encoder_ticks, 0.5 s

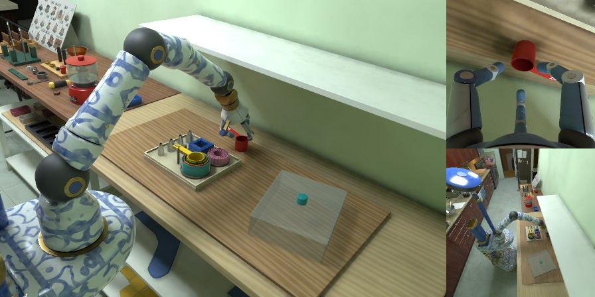R joints 0 38 3 87 -5 24 -71, 711 15 947, 52 0 -86, 20 97 12, 63, tips 0 -40 146, 34 20 147, -34 20 146. Torso joints 516. Base. Camera -216 -694 1585, 65 55 -52, 68 -73 6
2053,2481,2081,3040,1986,2320,1240,63,0,-40,146,34,20,147,-34,20,146,516,0,0,2048

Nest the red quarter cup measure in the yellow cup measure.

2060,2572,2093,2905,1993,2481,1228,64,0,-40,147,34,20,147,-34,20,146,516,0,0,2048
